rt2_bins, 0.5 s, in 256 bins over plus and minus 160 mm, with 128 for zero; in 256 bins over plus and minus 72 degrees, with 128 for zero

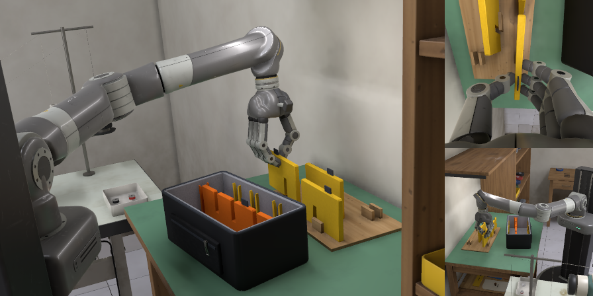R 602 -400 128, -9 -5 -99, -49 87 0, 6, tips 0 -17 175, 30 12 178, 0 12 178, -30 12 178. Base. Camera -679 -479 559, 94 16 -30, 14 -99 -10

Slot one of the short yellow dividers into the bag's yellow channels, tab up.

0 120 134 199 129 128 137 255 128 128 128 128 128 128 128 128 128 128 128 128 128 128 128
